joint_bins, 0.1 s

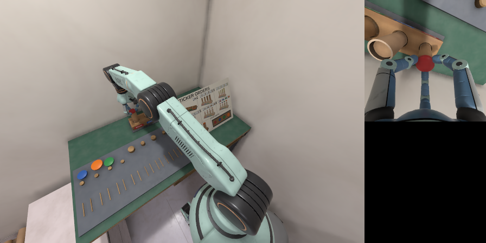R joints -11 58 39 -1 78 -68, 668 131 145, -1 -1 -100, 18 98 -1, 34, tips 0 -25 146, 22 12 146, -21 11 146. Torso joints 303. Base. Camera 34 167 700, 53 -35 -77, -56 -83 0

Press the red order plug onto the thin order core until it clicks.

128 129 128 128 127 128 33 128 128 128 128 128 128 128 128 128 128 128 128 128
